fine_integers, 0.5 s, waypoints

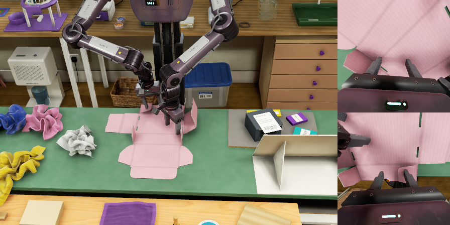R 358 -35 38, 0 16 -99, 0 -99 -16, 56. L 480 62 15, 0 0 -100, -77 -64 0, 68. Base. Camera 1765 204 1203, -76 -9 -65, -8 100 -5
35850,-3493,3772,-29775,-62,-51,5613,48050,6219,1476,-28448,13274,9,6800,0,0,0

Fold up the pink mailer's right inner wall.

39980,-11894,8812,-30330,-6,4,8604,48022,6277,115,-28503,13145,-7,6818,-3,18,6
